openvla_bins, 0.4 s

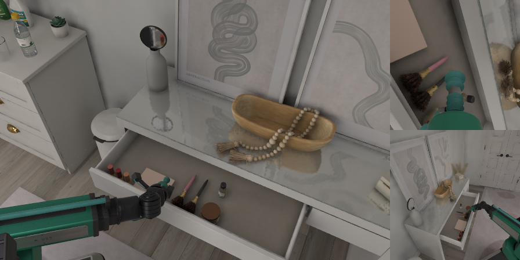R -102 181 1283, 20 -27 94, 33 -88 -33, 40. Camera 1261, 0 -66 -75

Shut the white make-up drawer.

142 203 117 109 139 120 255
